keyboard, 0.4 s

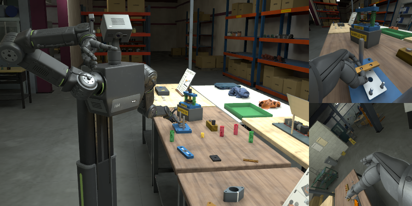R -159 72 976, 84 23 -49, -54 30 -79, 81, tips 13 -10 103, 18 89 104, 3 90 105, -11 90 102, -24 88 86. L 187 669 2184, 67 74 7, 5 5 -100, 6, tips 16 -26 90, 15 -51 92, 5 -38 52, -8 -36 47, -19 -35 43. Base. Camera 714, 0 23 97, 100 0 0

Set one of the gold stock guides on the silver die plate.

L> f10 x6
